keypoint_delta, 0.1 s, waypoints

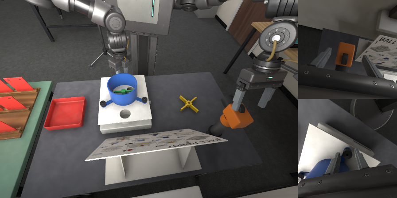R -117 537 544, 0 100 0, 62 0 78, 40. L 351 362 246, 6 91 -40, -99 0 -14, 88. Base. Camera 667, 4 81 58, 100 -5 0

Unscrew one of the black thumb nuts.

R500500501486500515514500483 L501501501499499500499499500 B500500500
